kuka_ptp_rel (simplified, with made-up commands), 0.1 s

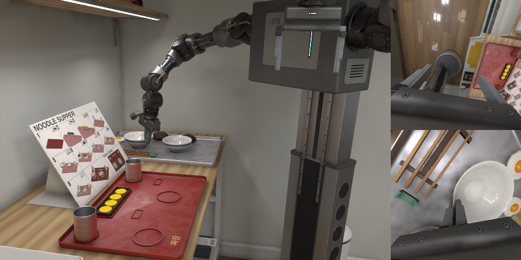R joints 15 81 -56 89 -47 -22 -97, 295 -668 852, 4 -23 -97, 14 -96 23, 4. L joints 138 39 -107 139 -70 34 -128, 359 236 1274, 0 0 -100, 66 -75 0, 110. Torso joints 881. Base. Camera 979 697 1324, -56 -79 -26, -82 57 2

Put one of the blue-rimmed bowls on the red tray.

R: PTP_REL {A1 0.22, A2 1.10, A3 0.32, A4 1.58, A5 -0.90, A6 -0.01, A7 1.02}
R: GRIP(0.5)
L: PTP_REL {A1 0.05, A2 0.13, A3 -0.01, A4 0.08, A5 -0.02, A6 0.01, A7 -0.03}
